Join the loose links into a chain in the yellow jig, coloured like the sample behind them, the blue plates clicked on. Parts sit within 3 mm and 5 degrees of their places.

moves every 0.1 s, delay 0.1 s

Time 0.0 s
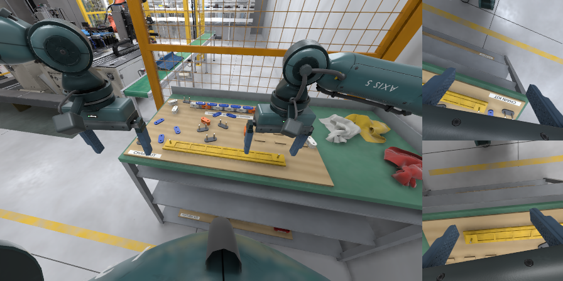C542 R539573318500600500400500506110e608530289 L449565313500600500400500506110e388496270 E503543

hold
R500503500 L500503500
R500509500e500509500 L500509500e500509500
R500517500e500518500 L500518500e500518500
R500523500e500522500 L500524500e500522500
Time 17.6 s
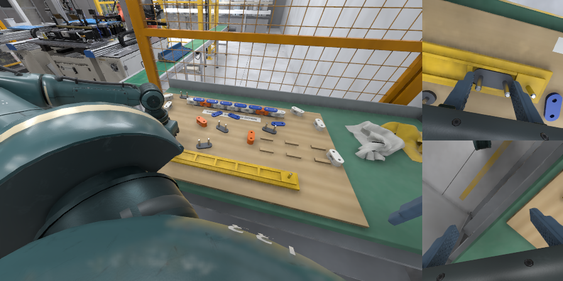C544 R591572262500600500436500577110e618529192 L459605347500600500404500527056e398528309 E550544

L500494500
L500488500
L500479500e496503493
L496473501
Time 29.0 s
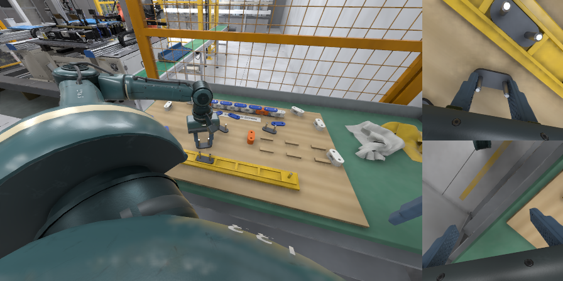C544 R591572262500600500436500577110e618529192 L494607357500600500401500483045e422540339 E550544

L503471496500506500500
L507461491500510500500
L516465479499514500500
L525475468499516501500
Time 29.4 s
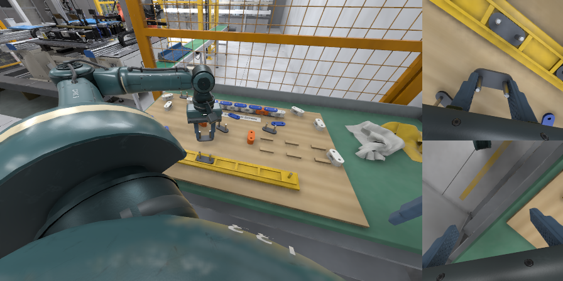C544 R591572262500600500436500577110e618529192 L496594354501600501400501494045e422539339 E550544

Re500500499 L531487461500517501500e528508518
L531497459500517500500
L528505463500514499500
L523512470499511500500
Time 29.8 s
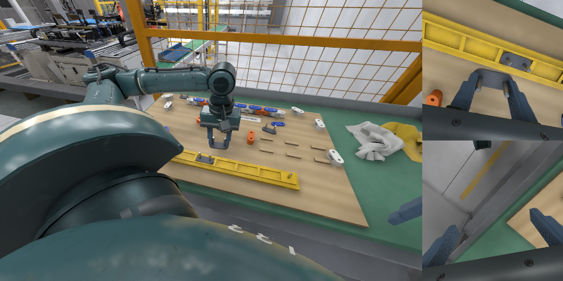C544 R591572262500600500436500577110e618529192 L509590338500600501402500519045e433542346 E550544

L513517483499506500500
L504519494
L500515499
L499509501
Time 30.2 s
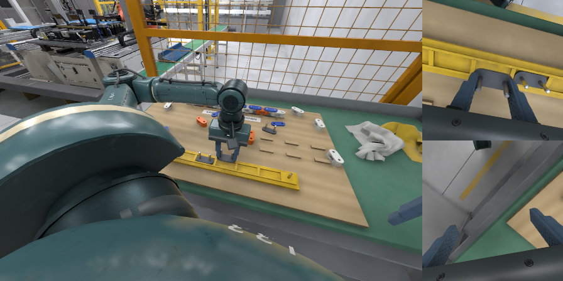C544 R591572262500600500436500577110e618529192 L514597331500600500404500527045e441547349 E550544

L500504501
hold
hold
hold
L500508500
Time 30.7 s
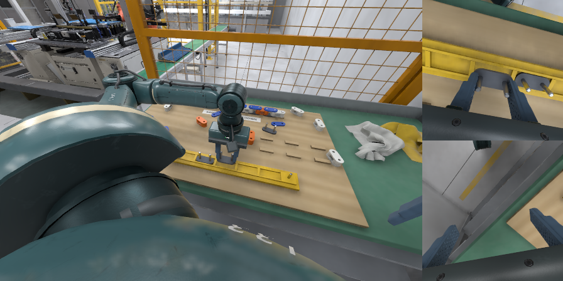C544 R591572262500600500436500577110e618529192 L514599331500600500404500526045e441547349 E550544

L500515500
L500513499
L500507500
L500504500
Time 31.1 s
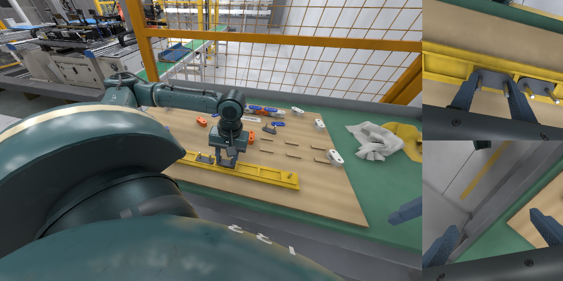C544 R591572262500600500436500577110e618529192 L514603331500600500404500526045e441549349 E550544

L500503500
L500503500
L500503500
hold
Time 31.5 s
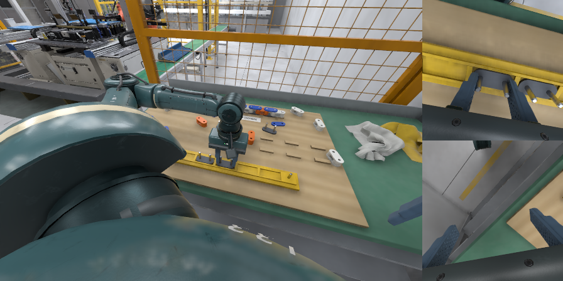C544 R591572262500600500436500577110e618529192 L514605331500600500404500526045e441549349 E550544

hold
L500500500500500500511
hold
hold
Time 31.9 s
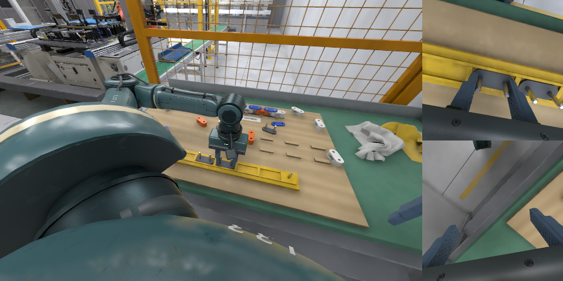C544 R591572262500600500436500577110e618529192 L514605331500600500404500526049e441549349 E550544

hold
L500499500
L500494500
L500488500
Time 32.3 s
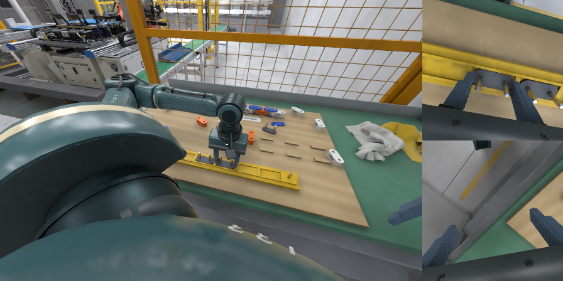C544 R591572262500600500436500577110e618529192 L514605331500600500404500526056e441549349 E550544

L500479500
L500472504500501500500
L500477523500505500500
L500487544500510500500
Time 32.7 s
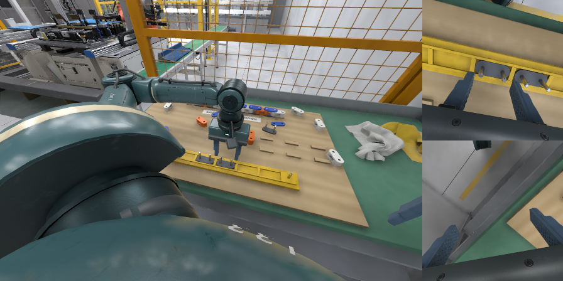C544 R591572262500600500436500577110e618529192 L514595333500600500404500528056e441547349 E550544

L500495554500512500500
L500499556500513500500
L500501556501514500500
L500502556501515500500e507499503
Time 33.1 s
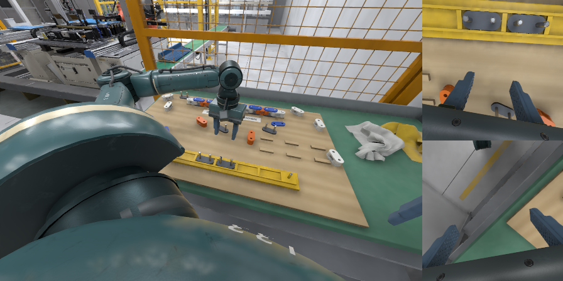C544 R591572262500600500436500577110e618529192 L514593356500600499411501545056e439545348 E550544

L500503553501514501500e510499504
L500505548501512501500
L500508539501509500500
L501510530501506500500
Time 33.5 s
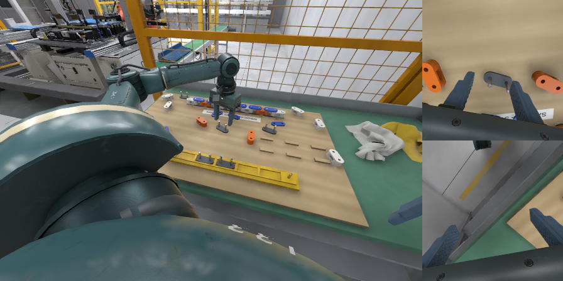C544 R591572262500600500436500577110e618529192 L514594378500600499421500562056e444546350 E550544

L500510518501504500500
L500509508
L500505502501501500500
hold
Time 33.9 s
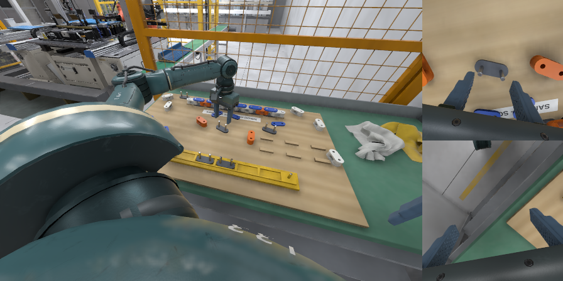C544 R591572262500600500436500577110e618529192 L514598385500600500424500566056e447547351 E550544

hold
hold
L500513499
L501524498
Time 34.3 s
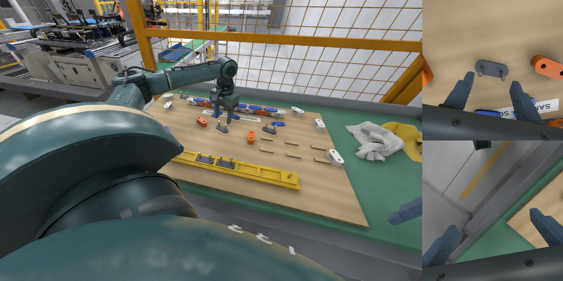C544 R591572262500600500436500577110e618529192 L514598385500600500425500566056e447547351 E550544

L501524499
L500517500
L500509500
hold
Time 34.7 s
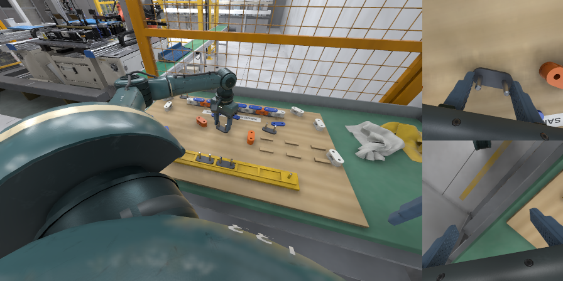C544 R591572262500600500436500577110e618529192 L514608384500600500425500566056e447550351 E550544

hold
L500500499
L500500499499500500460
L500500500499500500460
L500500500500500500460
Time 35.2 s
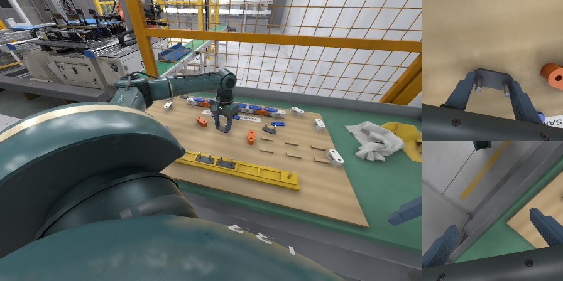C544 R591572262500600500436500577110e618529192 L514608384500600499425500566049e447550351 E550544

L500500500500500500460
L500499500500500500490
L500492500500500500490
L500483500500499500490
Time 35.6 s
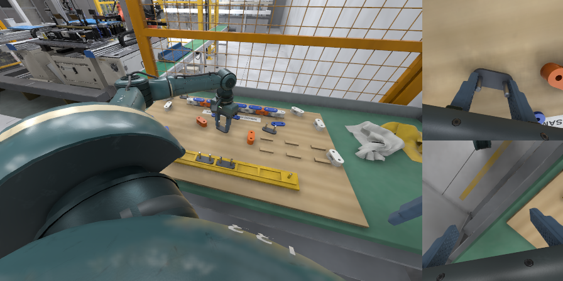C544 R591572262500600500436500577110e618529192 L514607384500600499425500566045e447550351 E550544

L502470495500496500500
L504461487500494500500
L509465472500492500500
L514475458500490500500e500492501
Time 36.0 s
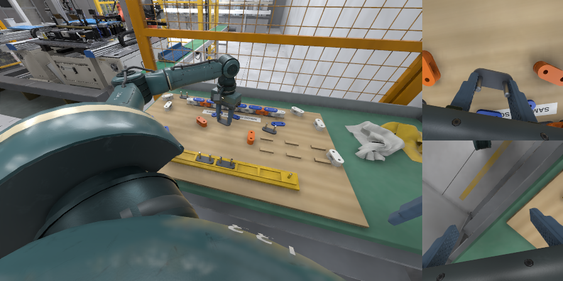C544 R591572262500600500436500577110e618529192 L515594380500600500420500561045e446547351 E550544

L516487450500489500500
L517495446499488500500
L517500445499488500500
L518501444499488500500
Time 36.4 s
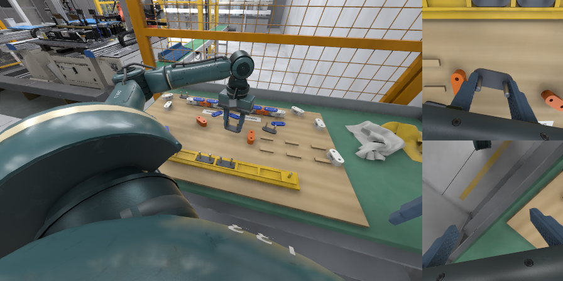C544 R591572262500600500436500577110e618529192 L522588358500600501411500546045e448545351 E550544

L518501445499489500500
L517502447499490500500
L514507453499492500500
L511512462499493500500
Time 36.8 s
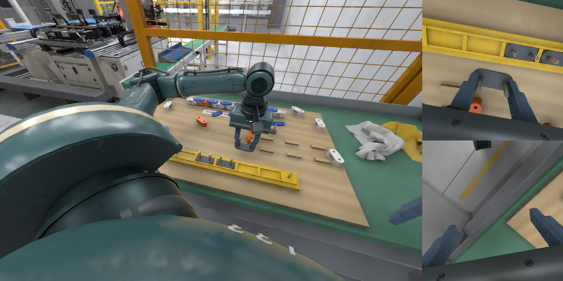C544 R591572262500600500436500577110e618529192 L530589334500600500405500531045e457548353 E550544

L507517478e512507500
L503519493e503505499
L500515500e498504499
L499510501e498503499
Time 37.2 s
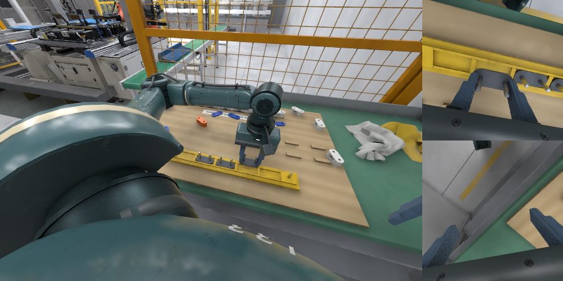C544 R591572262500600500436500577110e618529192 L532597326500600500404500527045e463551353 E550544

L500504500
hold
hold
L500508499
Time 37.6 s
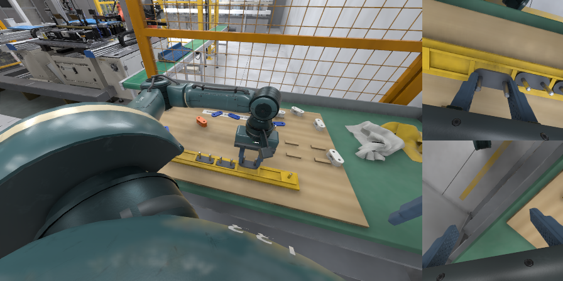C544 R591572262500600500436500577110e618529192 L532598327500600500404500527045e462552353 E550544

L500515499499500500500
L500513499
L500506500
L500504500
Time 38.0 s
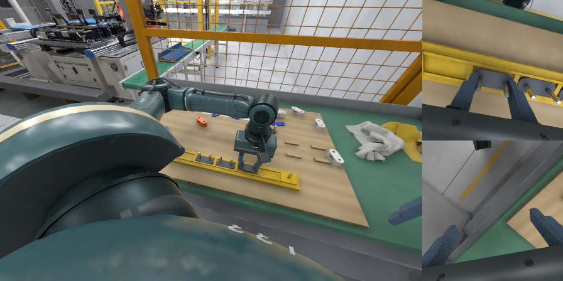C544 R591572262500600500436500577110e618529192 L532603326500600499404500527045e462554352 E550544

L500504500
L500503500
L500502500
hold
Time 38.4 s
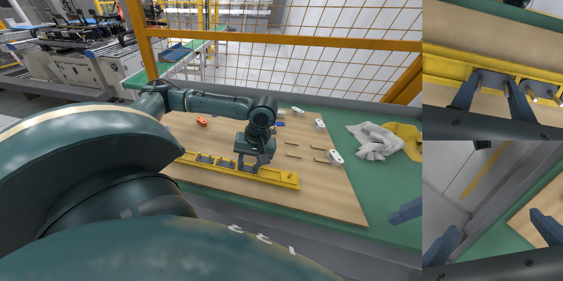C544 R591572262500600500436500577110e618529192 L532605326500600499404500527045e462555352 E550544

hold
L500500500
hold
L500500500500500500511
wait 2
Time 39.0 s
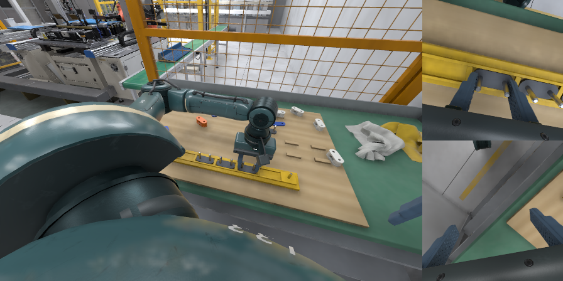C544 R591572262500600500436500577110e618529192 L532605326500600499404500527051e462555352 E550544

hold
L500499500
L500494500
L500488500
L500479500
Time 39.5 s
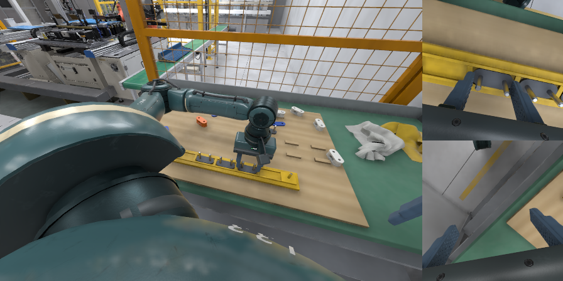C544 R591572262500600500436500577110e618529192 L532604326500600499404500527056e462554352 E550544

L502473504500501500500
L514477523501503500500
L528485543501506500500
L534494553500508500500
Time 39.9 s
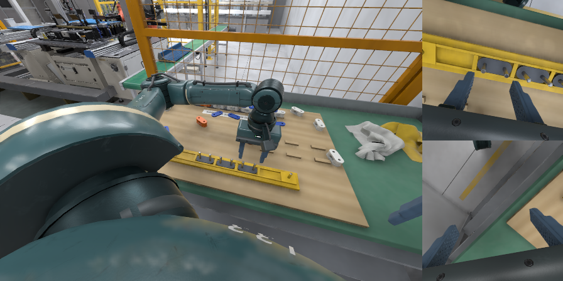C544 R591572262500600500436500577110e618529192 L535594331500600499404500529056e464551353 E550544

L535500556500509500500e528496500
L536502557501510500500e531494499
L536502556502510500500e536494497
L535502555502509499500e540493495
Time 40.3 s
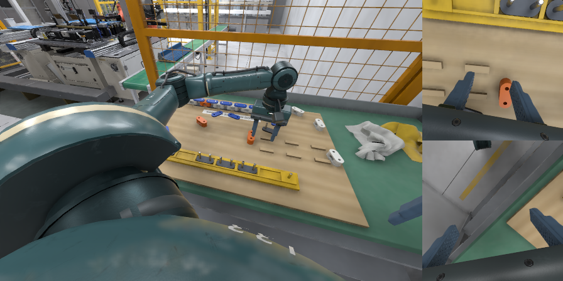C544 R591572262500600500436500577110e618529192 L550592354500600498409500541056e476549353 E550544

L533503552501508499500
L528506545501507500500
L521509534502505500500
L513510521502503499500
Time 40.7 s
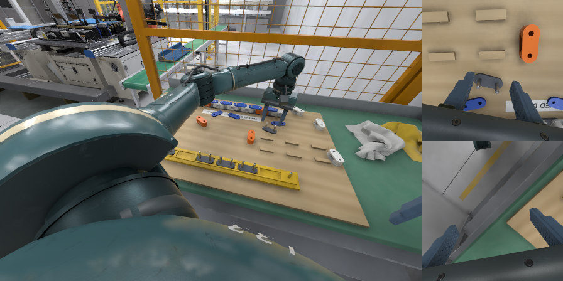C544 R591572262500600500436500577110e618529192 L564593375500600498415501552056e494546349 E550544

L506511511502502499500
L502508505
hold
hold
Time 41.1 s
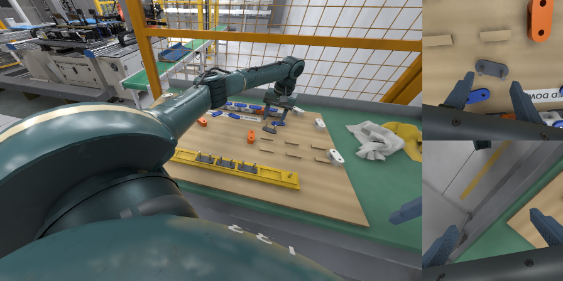C544 R591572262500600500436500577110e618529192 L567597381500600500416501555056e501546346 E550544

hold
L500512499
L500524497499500500500
L500524498
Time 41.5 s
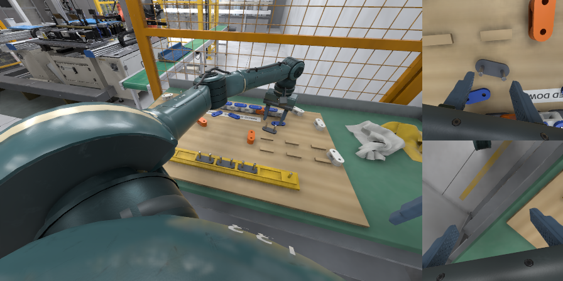C544 R591572262500600500436500577110e618529192 L568599381500600500416500555056e501548346 E550544

L500518500
L500509500
L500503500
hold
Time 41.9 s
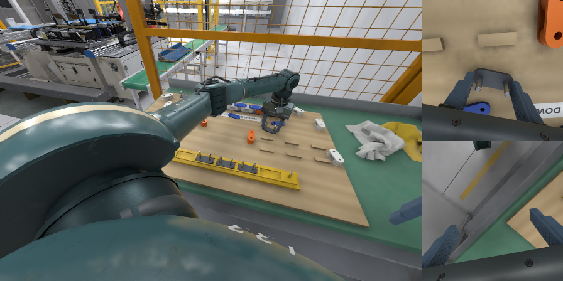C544 R591572262500600500436500577110e618529192 L567607381500600499416501555056e501551346 E550544

hold
L500500500500500500460
L500500500500500500460
L500500500500500500460
L500500500500500500490
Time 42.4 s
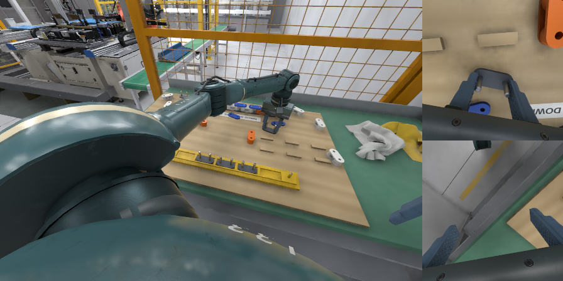C544 R591572262500600500436500577110e618529192 L567607381500600499416501555046e501551346 E550544

L500498500500500500490
L500492500500500500490
L500484499
L498470494500498500500
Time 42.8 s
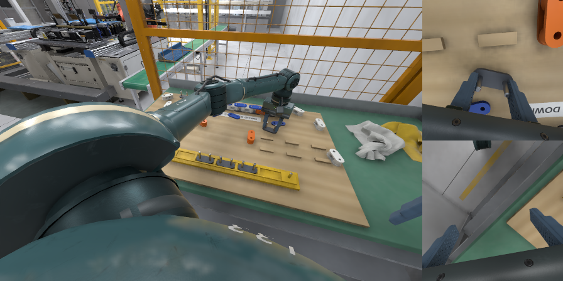C544 R591572262500600500436500577110e618529192 L567606381500600499416501555045e501551346 E550544

L496460486500495500500e489483508
L492463471500494500500e479487510
L487476456499493501500e474495510
L485489447499492500500
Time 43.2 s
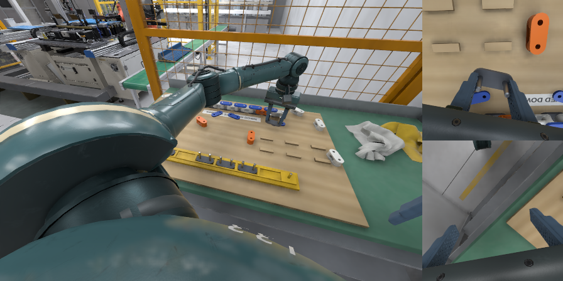C544 R591572262500600500436500577110e618529192 L566592374501600500413501550045e495546349 E550544

L484497444499492500500
L484500442499492501500
L484501442499492501500
L484501443499492500500
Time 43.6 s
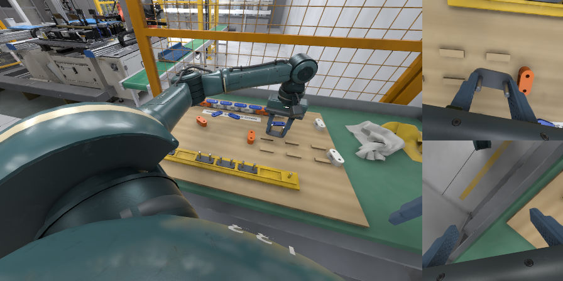C544 R591572262500600500436500577110e618529192 L559588350500600500408500539045e485548352 E550544

L484502444499493500500
L486506450499494500500
L489512460498495501500e501506499
L494518476
